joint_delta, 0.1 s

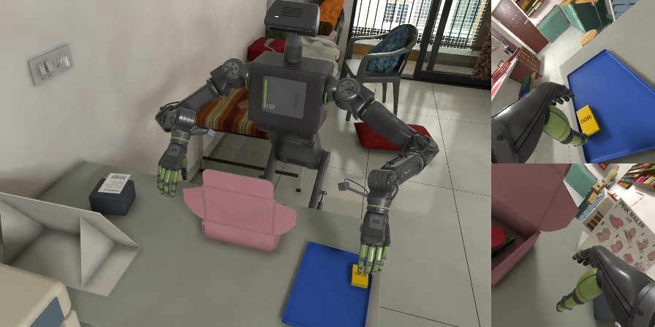R joints 39 45 -33 117 39 -85 37, 505 -219 895, 7 2 -100, 99 11 7, 94, tips 15 -8 124, 21 101 126, 4 101 126, -13 102 122, -27 99 105. L joints 43 63 -41 96 50 -62 34, 551 403 863, 6 1 -100, -99 -13 -6, 81, tips 15 1 124, 21 -95 125, 4 -95 125, -13 -96 122, -27 -93 108. Torso joints 367. Base. Camera 1437 395 1703, -78 -31 -55, -39 92 3

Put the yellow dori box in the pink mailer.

R500500500500500500500499t500500500i500500500m500500500r500500500l499501500 L485496497493490518503501t500500500i500500500m500500500r500500500l499496498 B500500500
